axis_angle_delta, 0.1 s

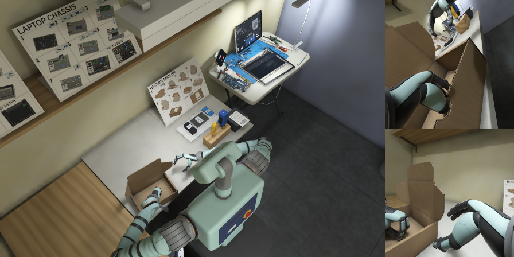R 394 -71 120, 9 74 -67, 94 16 30, 54, tips 13 6 105, 18 72 105, 4 73 105. L 379 104 13, 11 -11 -99, -69 71 -16, 0, tips 12 -39 99, 20 -41 104, 3 -37 103. Base. Camera -245 435 1597, 43 -40 -81, -68 -74 1

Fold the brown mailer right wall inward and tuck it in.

right position: 2.7 0.4 -1.0; rotation: 0.12 0.71 -0.70 4.3; gripper: 5.4; thumb: 0.0 0.0 0.0; index: 0.0 0.1 0.0; middle: -0.1 0.0 0.0
left position: 0.0 0.1 -0.9; rotation: 0.63 0.78 -0.04 0.6; gripper: 0.0; thumb: -0.4 0.3 0.0; index: 0.3 -0.8 0.3; middle: 0.0 -0.4 0.2
base: 0.0 0.0 0.0
